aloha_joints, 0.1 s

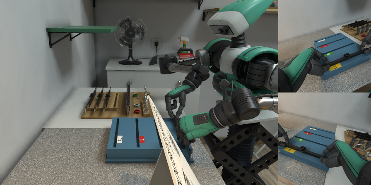R joints 89 0 -87 110 33 -86 119, 376 236 65, 7 49 -87, 100 -1 8, 0, tips 18 40 124, 20 57 126, 7 45 63, -10 43 56, -22 42 51. L joints 101 120 -93 118 119 -49 -6, 379 422 68, 7 -45 -89, -100 2 -9, 0, tips 20 -38 124, 24 -55 126, 6 -45 63, -10 -43 56, -22 -41 51. Torso joints 220. Base. Camera 553 1062 421, -4 -95 -30, -100 4 2
[1.760, 2.086, -1.625, 2.067, 2.082, -0.860, -0.109, 0.00, 0.020, -0.038, 0.124, 0.024, -0.055, 0.126, 0.006, -0.045, 0.063, -0.010, -0.043, 0.056, -0.022, -0.041, 0.051, 1.553, -0.006, -1.520, 1.925, 0.574, -1.504, 2.073, 0.00, 0.018, 0.040, 0.124, 0.020, 0.057, 0.126, 0.007, 0.045, 0.063, -0.010, 0.043, 0.056, -0.022, 0.042, 0.051, 0.220, 0.000, 0.000, 0.000]

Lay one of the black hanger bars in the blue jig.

[1.756, 2.085, -1.623, 2.074, 2.078, -0.859, -0.102, 0.00, 0.023, -0.058, 0.116, 0.021, -0.034, 0.115, 0.006, -0.044, 0.063, -0.010, -0.043, 0.056, -0.021, -0.041, 0.051, 1.551, -0.007, -1.522, 1.923, 0.574, -1.501, 2.073, 0.00, 0.022, 0.060, 0.116, 0.020, 0.035, 0.116, 0.007, 0.045, 0.063, -0.010, 0.043, 0.056, -0.021, 0.041, 0.051, 0.220, 0.000, 0.000, -0.001]
